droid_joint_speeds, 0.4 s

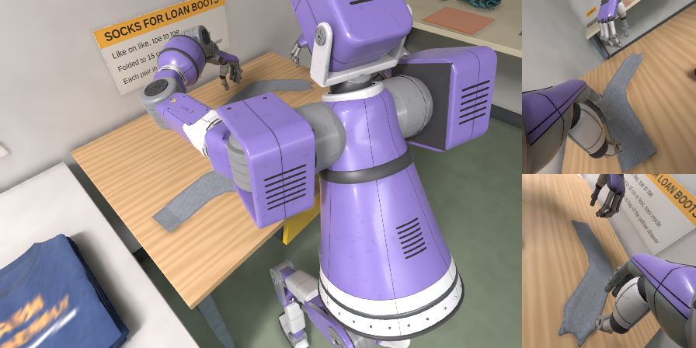R joints 95 36 -36 57 80 -81 -57, 659 -263 921, 11 -1 -99, 45 89 4, 42, tips 15 18 125, 21 75 126, 4 75 125, -13 76 121. L joints 111 25 -75 62 96 -61 -30, 655 46 922, 1 -3 -100, -47 88 -3, 37, tips 15 -21 125, 21 -73 126, 4 -73 125, -13 -73 121. Torso joints 373. Base. Camera -237 319 1477, 61 -25 -75, -42 -91 -3

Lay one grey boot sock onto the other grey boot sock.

[-0.13, -0.03, 0.01, -0.05, -0.02, 0.12, -0.10, 0.57, 0.000, 0.000, 0.000, 0.000, 0.000, 0.000, 0.000, 0.000, 0.000, 0.000, 0.000, 0.000, -0.14, -0.03, 0.01, -0.07, -0.04, 0.10, -0.10, 0.61, 0.000, 0.000, 0.000, 0.000, 0.000, 0.000, 0.000, 0.000, 0.000, 0.000, 0.000, 0.000, 0.000, 0.000, 0.000, 0.000]
